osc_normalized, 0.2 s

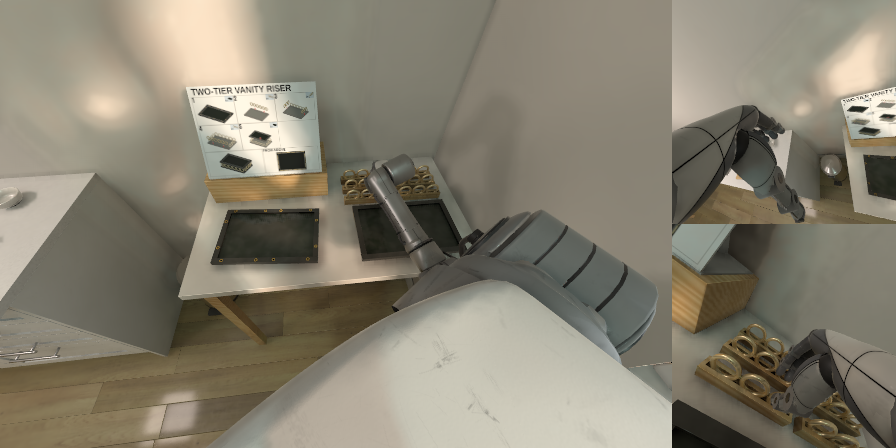R 566 -591 967, 12 -8 -99, 84 -52 14, 27, tips 15 28 134, 25 71 136, 6 71 135, -11 72 131. L 667 132 1705, 0 0 -100, -100 0 0, 104, tips 9 10 133, 25 -112 135, 7 -113 135, -11 -113 131. Base. Head -38 52. Camera 115 -47 1622, 48 -37 -79, -61 -79 0

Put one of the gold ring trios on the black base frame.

[-0.002, -0.006, -0.096, 0.000, 0.000, 0.000, 0.66, 0.001, 0.025, -0.007, 0.000, -0.011, -0.006, 0.000, -0.003, -0.006, 0.000, 0.000, 0.000, 0.000, 0.000, 0.000, 0.000, 0.000, 0.000, -1.00, 0.000, 0.000, 0.000, 0.000, 0.000, 0.000, 0.000, 0.000, 0.000, 0.000, 0.000, 0.000, 0.000, 0.000, 0.000, 0.000, 0.000]
